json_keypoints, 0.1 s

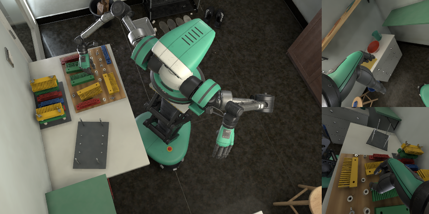R 198 -517 124, -19 25 -95, 82 57 -2, 17, tips 15 25 125, 15 69 125, 6 44 75, -10 40 66, -21 39 60. L 198 401 482, 1 0 -100, -87 -50 -1, 96, tips 15 12 123, 21 -106 124, 4 -106 125, -13 -107 122, -28 -104 102. Base. Camera 727 388 1766, -35 -22 -91, -65 75 7
{"right": {"points": [221.2, -547.2, 237.3, 182.8, -527.4, 123.9, 213.0, -506.4, 123.3], "thumb": [14.7, 24.5, 124.5], "index": [15.2, 69.1, 125.0], "middle": [6.1, 43.6, 74.5], "ring": [-9.7, 40.2, 66.2], "little": [-20.9, 39.3, 59.9]}, "left": {"points": [196.5, 401.4, 601.9, 147.2, 372.3, 481.5, 247.9, 429.7, 482.2], "thumb": [15.1, 12.0, 123.1], "index": [21.1, -105.7, 124.2], "middle": [4.0, -106.2, 125.3], "ring": [-12.5, -106.9, 121.5], "little": [-28.1, -104.4, 102.2]}, "base": [0.0, 0.0, 0.000]}

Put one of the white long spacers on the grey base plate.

{"right": {"points": [198.2, -567.6, 209.0, 157.6, -547.8, 96.3, 186.9, -524.9, 95.8], "thumb": [14.6, 24.3, 124.5], "index": [15.0, 69.5, 125.0], "middle": [6.0, 44.4, 74.0], "little": [-20.6, 39.3, 60.1]}, "left": {"points": [196.7, 401.3, 601.8, 147.3, 372.3, 481.5, 248.1, 429.8, 482.2]}, "base": [0.0, 0.1, 0.000]}
